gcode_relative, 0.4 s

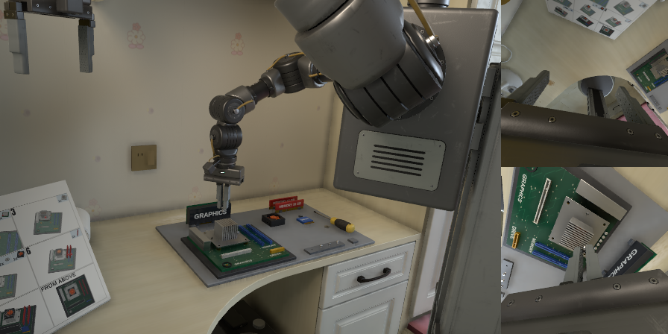R 538 -253 899, -1 0 -100, 99 16 -1, 7. L 555 309 1307, 0 0 -100, 0 -100 0, 110. Base. Camera 9 787 1351, 38 -88 -27, -91 -41 7

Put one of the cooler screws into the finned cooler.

T1 G91 G1 X34.3 Y13.8 Z-51.5 A0.2 B0.1 C15.6 S4.9
T2 G91 G1 X0.1 Y0.3 Z-0.1
